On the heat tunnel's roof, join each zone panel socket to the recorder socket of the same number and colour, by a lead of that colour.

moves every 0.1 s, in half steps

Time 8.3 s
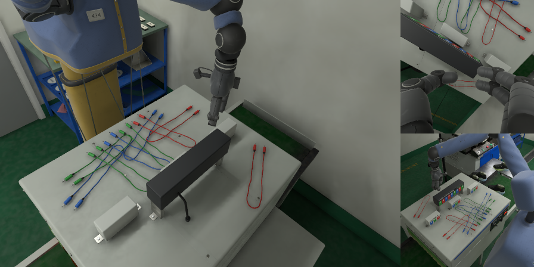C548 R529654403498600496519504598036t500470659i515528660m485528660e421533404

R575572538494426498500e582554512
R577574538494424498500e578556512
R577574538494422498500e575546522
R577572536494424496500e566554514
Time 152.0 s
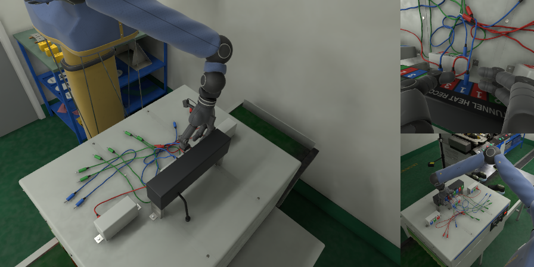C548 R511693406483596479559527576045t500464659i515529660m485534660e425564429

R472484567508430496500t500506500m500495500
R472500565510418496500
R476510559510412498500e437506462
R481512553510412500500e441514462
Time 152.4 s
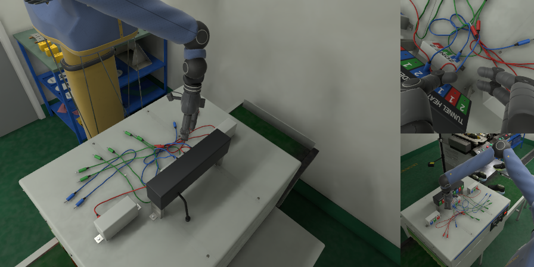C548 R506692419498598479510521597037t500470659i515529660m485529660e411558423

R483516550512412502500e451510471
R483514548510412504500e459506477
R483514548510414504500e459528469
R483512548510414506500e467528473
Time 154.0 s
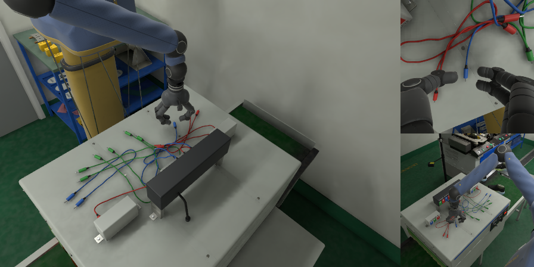C548 R493712452500600500402500479037t500470659i515529660m485529660e407570416

R502498506
hold
hold
hold
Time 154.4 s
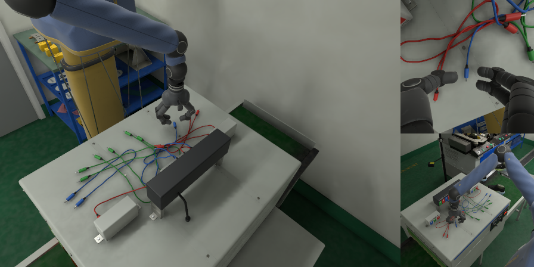C548 R494712453500600500402500479037t500470659i515529660m485529660e407570416

hold
hold
R500510504t500503500i500495500m500496500
R500522504500498500500
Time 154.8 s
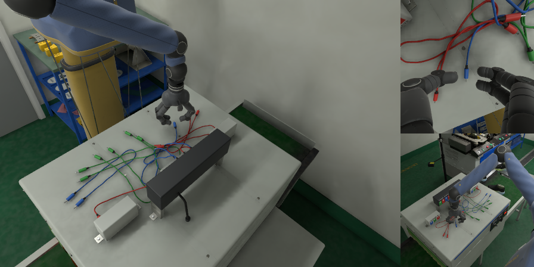C548 R494713452500600500402500479035t500470659i515528660m485529660e407570416

R500530504t500503500i500495500m500496500
R502530502500498500500t500503500i500495500m500496500
R500528504t500503500i500495500m500496500
R498522504t500503500i500495500m500496500
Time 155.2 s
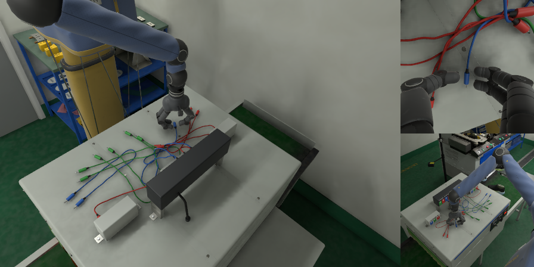C548 R494719452500600500402500478026t500474659i515521660m485523660e409575415

R498514504t500504500i500495500m500496501
R500508502t500504500i500495500m500496501
Rt500504500i500495500m500495500
Rt500504500i500495500m500495500
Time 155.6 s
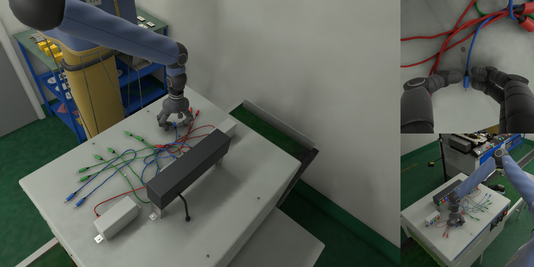C548 R494722452500600500402500478016t500479659i515515660m485519660e410577415

Rt500504500i500495500m500495500
Rt500504500i500495500m500495500
Rt500504500i500495500m500495500
Rt500505500i500495500m500495500
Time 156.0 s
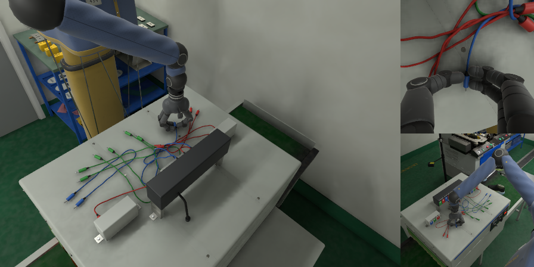C548 R494722452500600500402500478005t500483659i515510660m485513660e410577415

Rt500505500i500497500m500495500
Rt500504497i500497498m500497498
Rt500510494i500491495m500491495
Rt500509494m500492495
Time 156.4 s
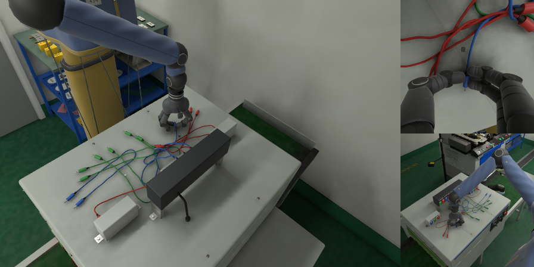C548 R494722452500600500402500478003t500485659i515509661m485511661e410577415

hold
Rt500510494m500491495
R498490504i500491495
R500474504t500511494m500490495
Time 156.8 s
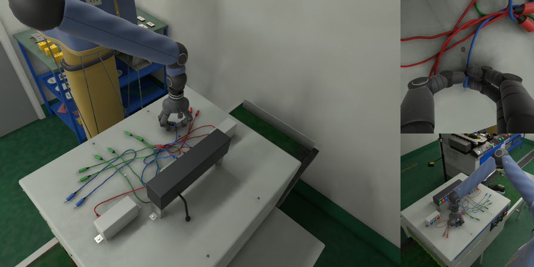C548 R494721452500600500402500478003t500485659i515509661m485511661e409577415

R510456508500514500500
R528444515500538500500t500512493i500490494e508482510
R543450521500562500500t500512492i500489493m500489494e522492513
R549466523500576500500e530512511
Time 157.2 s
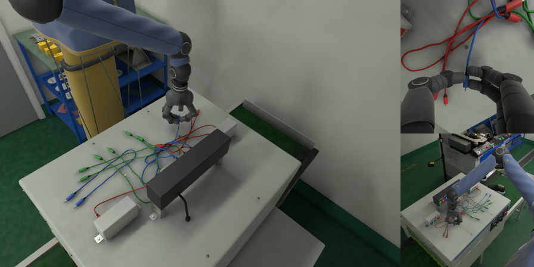C548 R499712454500600500400500503002t500485659i515509661m485511661e411573417

R551482523500584500500t500513491i500488493m500488493e534526509
R549488523500588500500e536534509
R545492521500588500500e530532507
R541494521500588498500t500515491i500487492m500487493e530534507
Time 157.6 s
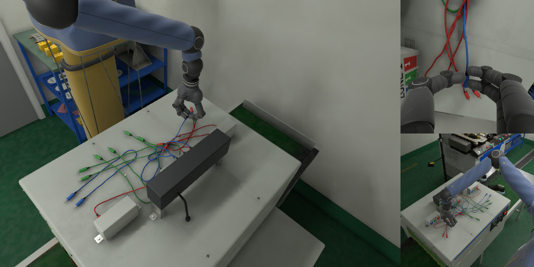C548 R509710458500600500421500561002t500485659i515508661m485511661e418578419

R541494521500588498500e532534509
R541496519500586500500e532536509
R543500519500588500500t500516490i500486492m500486492e536538513
R545500521498588500500e536532515
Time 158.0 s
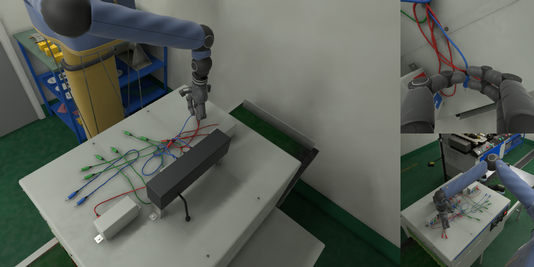C548 R517709461500600501465500594002t500485660i515508661m485511661e424584421

R545500519498588500500t500517489i500485491m500485492e543506527
R549502519498588498500e543504529
R550508515500586498500t500518488i500484490m500484491e541526523
R552516509500582498500e545520529
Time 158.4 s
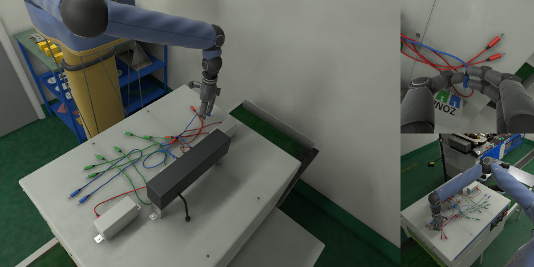C548 R528710465500600500536500593002t500485660i515508662m485511661e433587426

R548526497500566500500t500519487i500484489m500483490e541512529
R540530487498542498500
R526526481498520498500t500520486i500483488m500482489
R518514484500508498500
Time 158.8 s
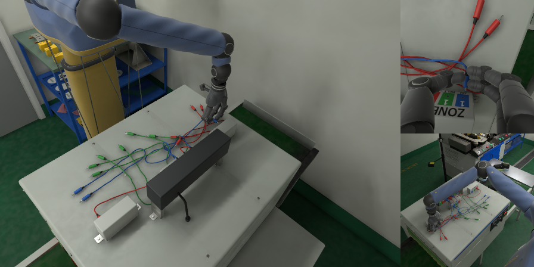C548 R536717462500600499565500576002t500485660i515508662m485511661e439590430

R512504490
R506500498t500521485i500482488m500481489
hold
R502498504
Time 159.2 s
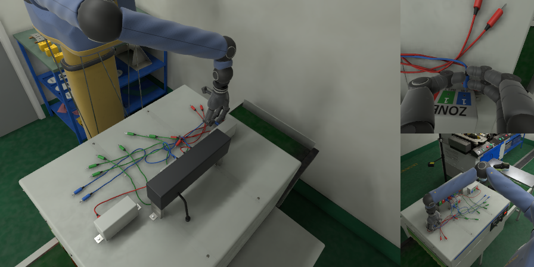C548 R538718460500600500566500575002t500485660i515508662m485511661e440592431

hold
hold
hold
R500496502500502500500
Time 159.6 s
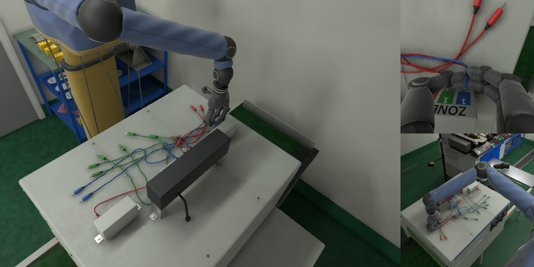C548 R538718460501600500566500575002t500485660i515507662m485511661e440592431

R504496500500504502500
R508496496500506502500
R510498496498506500500
R508498496
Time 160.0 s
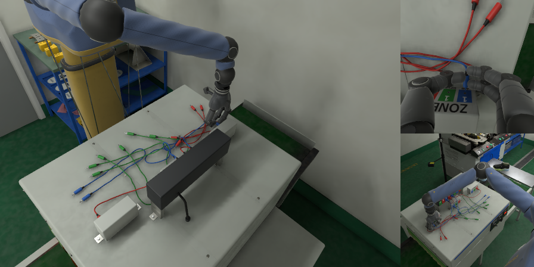C548 R540718459500600500568500573002t500485660i515507662m485511661e441592431

R508496496
R508496496500500500500
R506496496
R508498496
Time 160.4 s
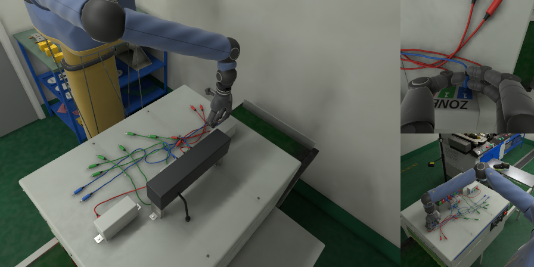C548 R541717457500600500569500573002t500485660i515507662m485511661e442593432

R510498494
R510498494
R510498494
R512496492
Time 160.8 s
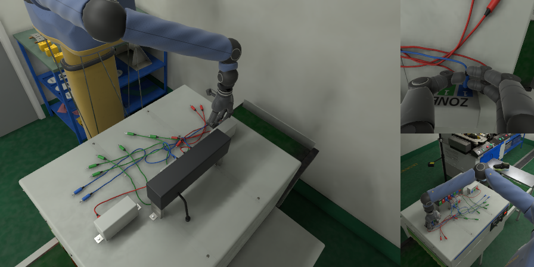C548 R542718456500600500569500573002t500485660i515507662m485511661e443593433

R514496492
R514498492
R512498492
hold
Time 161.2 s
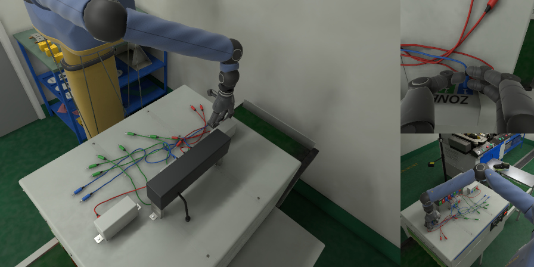C548 R543717456500600500569500573002t500485660i515507662m485511661e443593433

R510498494
R508498496
R504498500
R502498502
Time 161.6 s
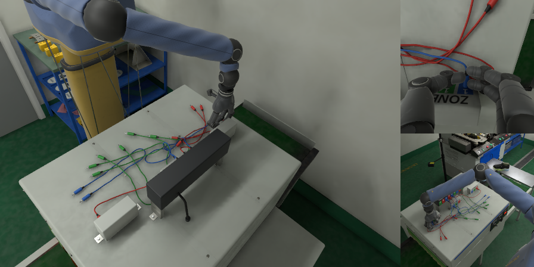C548 R543717456500600500569500573002t500485660i515507662m485511661e443593433

hold
R500498504
hold
hold
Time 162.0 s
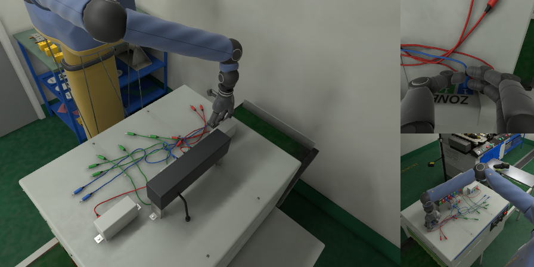C548 R543717456500600499569500573002t500485660i515507662m485511661e443593433

R498496504
hold
hold
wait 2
Rt500514490i500491492m500489492
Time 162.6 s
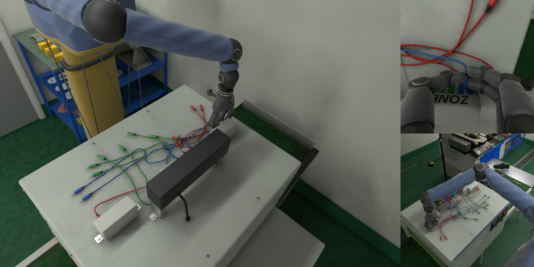C548 R543717456500600499569500573002t500485660i515507662m485511661e443593432

Rt500499497i500509497m500505497
Rt500486500i500518499m500514498
Rt500483501i500516499m500516499
Rt500485502i500515501m500514501
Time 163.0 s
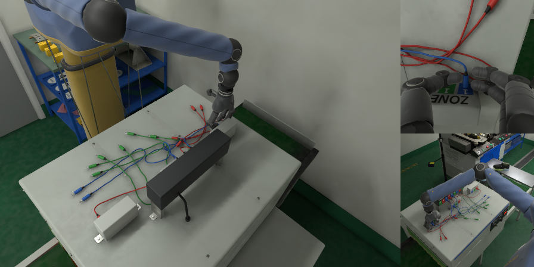C548 R543717456500600500569500573024t500475659i515521660m485522659e442593432

Rt500494501
Rt500499499
Rt500501499m500501500
hold
hold
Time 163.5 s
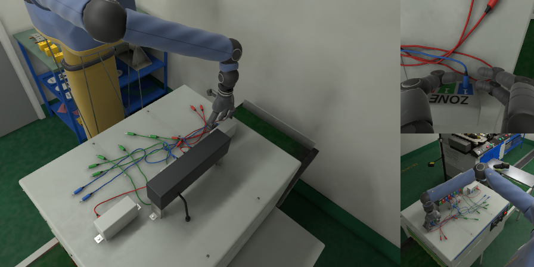C548 R543717456500600499569500573037t500469659i515529660m485529660e442593432

R500498504
R502498502
hold
R500494504
R498478506
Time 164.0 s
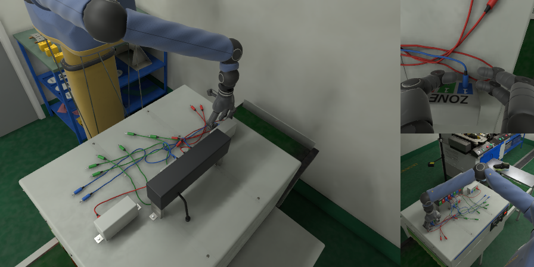C548 R543717456500600499569500573037t500470659i515529660m485529660e443593433

R492462510500496500500
R477446527500482500500
R455444539500466500500
R427460528500446502500e455450477
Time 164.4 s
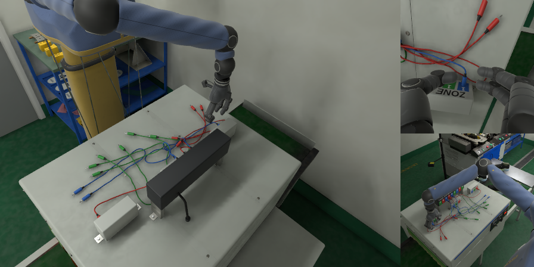C548 R538708460501600499559500581037t500470659i515529660m485529660e438586431

R404482507500430502500
R395496481500418502500
R397498463502412502500
R403496455502408502500e421464462
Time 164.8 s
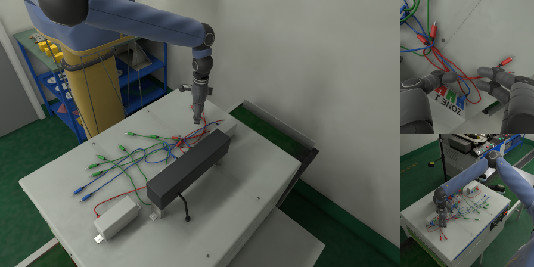C548 R515706455501600500498501600037t500470659i515529660m485529660e422577422

R411496456500408502500e427460472
R413496458500408502500e429462476
R415496460500408502500e429468478
R417494458500406502500e429468480
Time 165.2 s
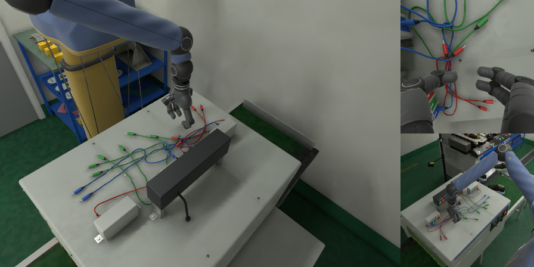C548 R499705447501600500443501582037t500470659i515529660m485529660e406568416

R417496458500406502500e431472482
R415496456500408502500e428472482
R413496456500408502500e426474484
R413494458500410502500e426476488
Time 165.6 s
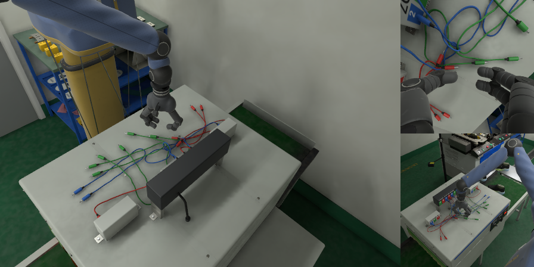C548 R479705436500600500402500520037t500470659i515529660m485529660e390561413

R413494456498410502500e424476490
R409496454498412500500e418478490
R405496452500416500500e410486486
R403500451500424502500e393522473
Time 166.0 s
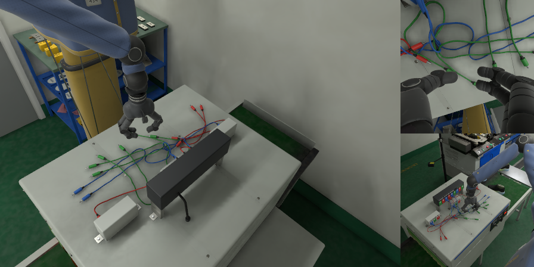C548 R459705425501600500409501459037t500470659i515529660m485529660e372556411

R407506452500434502500e383562461
R419518460500454502500e391586459
R441522472498474502500e421582468
R468524485498488502500e453568477
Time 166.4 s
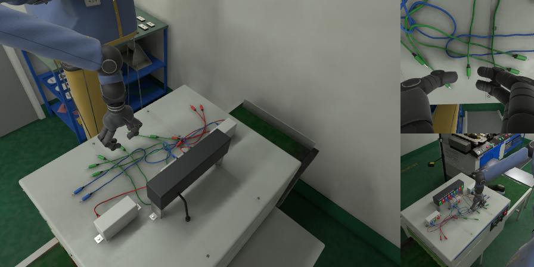C548 R444709417501600500425501434037t500470659i515529660m485529660e350570403

R490520498e478550485
R500512504e492534490
R500506504e492530492
hold
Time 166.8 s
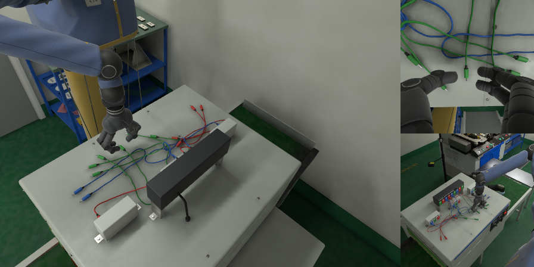C548 R443712417500600500425500434037t500470659i515529660m485529660e347577401

hold
hold
hold
hold
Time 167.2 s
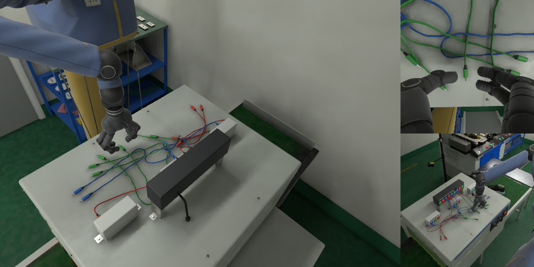C548 R443712416500600500425500434037t500470659i515529660m485529660e347578401

hold
hold
R502496504
hold
hold
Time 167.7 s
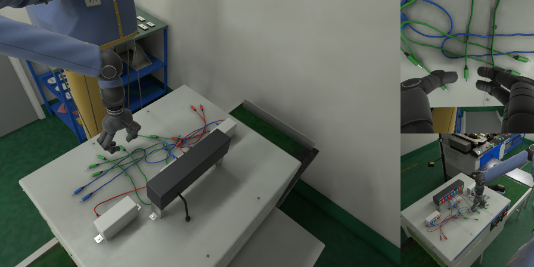C548 R443712417500600500425500434037t500470659i515529660m485529660e347578401

hold
R500510504500496500500t500506500i500495500m500495500e494530492
R500522506500490500500e492550488
R500534506500488500500i500495500
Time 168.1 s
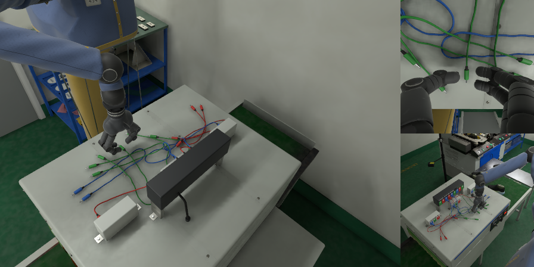C548 R444714417500600500427500431030t500474659i515526660m485526660e347583400

R502534506500490500500t500503500i500495500m500495500
R502528506i500495500m500495501
R500522506t500502500i500495500
R498514504t500503500i500495500m500495500
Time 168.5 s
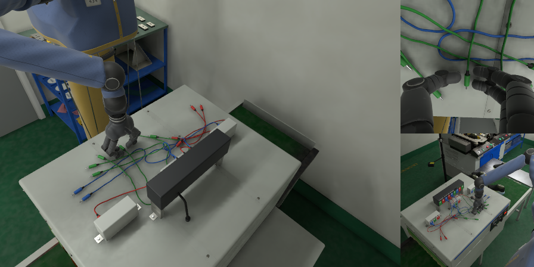C548 R444721417500600501431500428020t500477659i515519660m485520661e348587399

R498508504t500504500i500495500m500494500
Rt500504500i500495500m500494500
Rt500504500i500495500m500495500
Rt500504500i500495500m500494500
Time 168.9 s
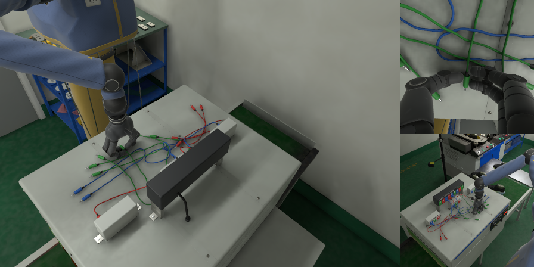C548 R444722417500600500431500428010t500482659i515514660m485514661e348588399

Rt500504500i500495500m500494500
Rt500500499i500495499m500499499
Rt500504497i500497498m500496498
Rt500512493i500491495m500490495
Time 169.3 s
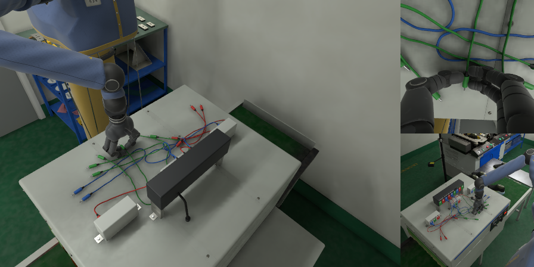C548 R444722417500600500431500428006t500483659i515510660m485511660e348588399

Rt500519488i500486491m500484491
Rt500520487i500484490m500483490
hold
Rt500519488
Rm500483490
hold
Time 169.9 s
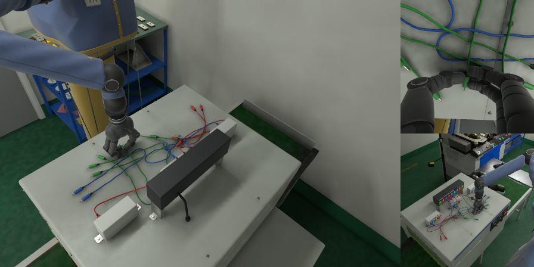C548 R444722417500600500431500428003t500485658i515510660m485510660e348588399

R498496502
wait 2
R500498504
hold
Rt500517489i500486492m500485491
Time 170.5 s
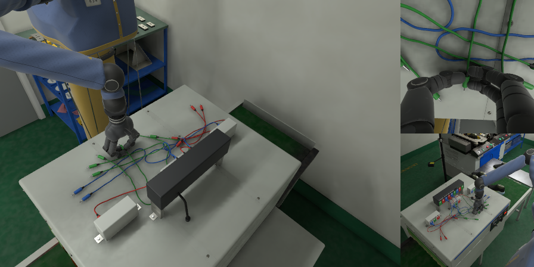C548 R443722417500600500431500428003t500485658i515510660m485510660e348588399

Rt500509495i500494496m500494496
Rt500499499i500504499m500504499
Rt500496501i500508500m500507500
Rt500495501i500507500m500507500
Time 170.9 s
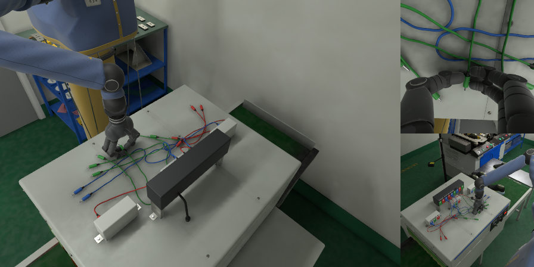C548 R443722417500600500431500428010t500483658i515515660m485515660e348588399

Rt500496501i500506501m500506500
Rt500499500i500502500m500502500
hold
R500496504496500496500i500499500m500499500
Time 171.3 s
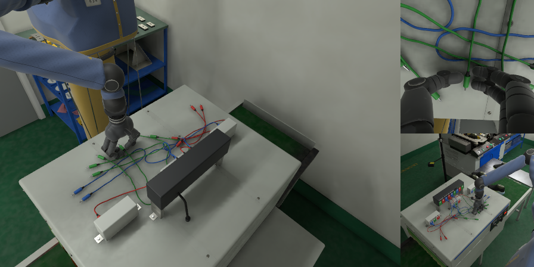C548 R443722417500600500431500428016t500480658i515519660m485519660e348588399

R500494504492504492500e478516499
R498492504490508490500e468526497
R498492502490508490500e466528497
R500494502492506492500e472524497
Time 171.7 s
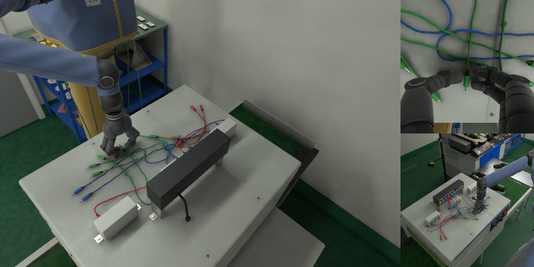C548 R443722417506600493427500431015t500481658i515518660m485518660e343591398

R502494502494504494500
hold
hold
hold
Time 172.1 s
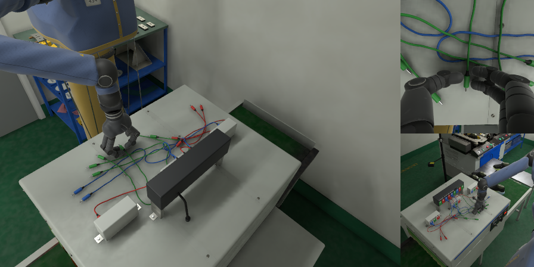C548 R444721417508599491427500432015t500481658i515518660m485518660e341593398

R500498504502502502500t500505500i500495500m500495500
hold
R500498502502502502500i500495500m500495500
R500498502502502502500t500503500i500495500m500495500
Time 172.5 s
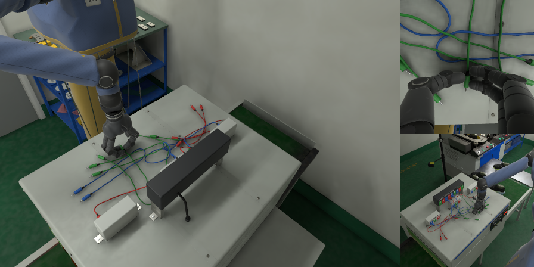C548 R444721417507600493426500433006t500485659i515513660m485514660e342593398

Rt500498500i500495500m500499500
Ri500495500m500501500
Rt500503498i500498498m500497498
hold
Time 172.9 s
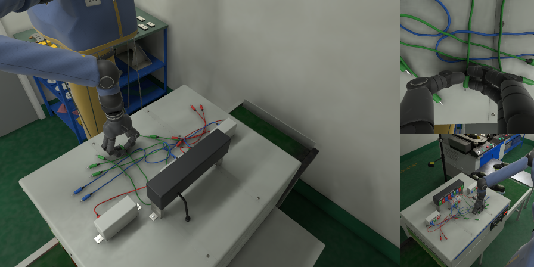C548 R444722417506600493425500433005t500484658i515509660m485513660e342593398

Rm500496499
Ri500498499
Rt500504498i500497498m500496498
Ri500496498
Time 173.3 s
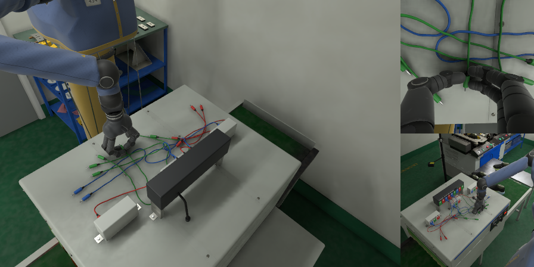C548 R444721417506600493425500433004t500485658i515510660m485512660e342593398

R500494504t500505498m500495498
R500480504t500506497
R502462504500504500500i500495498
R516450502500530504500t500507497m500494497
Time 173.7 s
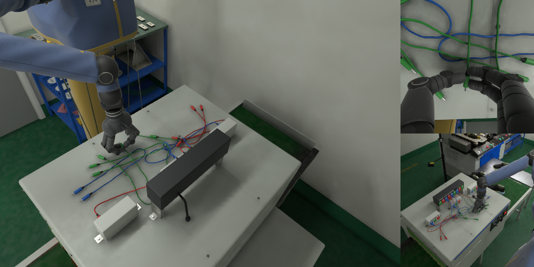C548 R444717417506600493423500436003t500485658i515510660m485512660e342591398

R532448499498558506500t500507496i500494497m500493496e554472503
R546458497498578508500e578472504
R548474497500586508500t500508495i500493496m500492496e584468508
R544484497502590510500e584468510
